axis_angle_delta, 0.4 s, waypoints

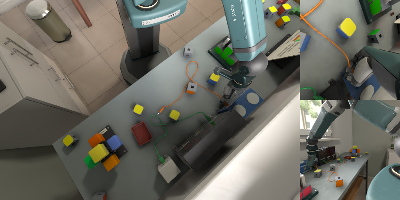R 653 156 30, 52 -45 -73, -25 74 -63, 0, tips 17 35 106, 19 50 107, 7 45 63. Camera 686 -197 639, -25 7 -97, 34 94 -2

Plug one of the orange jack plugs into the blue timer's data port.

position: 0.3 0.1 0.0; rotation: 0.11 0.68 0.73 0.2; thumb: 0.2 1.5 -0.8; index: 0.3 -1.4 -0.9; middle: 0.0 0.0 0.0
